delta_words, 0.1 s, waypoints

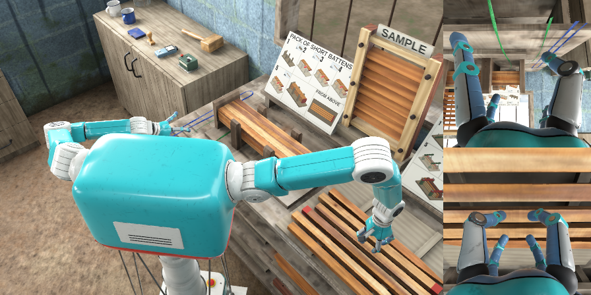R 438 1205 716, -1 100 1, 14 -1 99, 51, tips 0 -33 123, 31 0 123, 0 32 123, -32 0 123. L -252 1160 1240, 61 64 47, -79 54 30, 100, tips 0 57 123, 90 0 114, 0 -57 123, -90 0 114. Base. Camera 2093, -4 71 70, 100 6 0

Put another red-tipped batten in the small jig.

R right 4 down 14 near 6 ccw 1 close 6t500502500i499500500m500498500r502500500 L down 1 tipaway 0 close 1t500500500i504500496m500500500r496500497 B500500500
